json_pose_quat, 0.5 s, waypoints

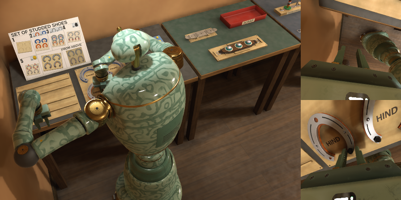R 366 2 35, 0 1 -100, -57 -82 -1, 26. L 343 400 126, 0 0 -100, -38 -93 1, 35. Base. Camera -628 594 1303, 46 -45 -77, -70 -71 -1
{"right": {"position": [0.366, 0.002, 0.035], "rotation": [0.004, -0.954, 0.298, 0.001], "gripper": 0.026}, "left": {"position": [0.343, 0.400, 0.126], "rotation": [0.002, 0.981, -0.194, -0.001], "gripper": 0.035}, "base": [0.000, 0.000, 0.000]}

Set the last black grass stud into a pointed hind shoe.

{"right": {"position": [0.370, -0.005, 0.062], "rotation": [0.004, -0.959, 0.282, 0.001]}}
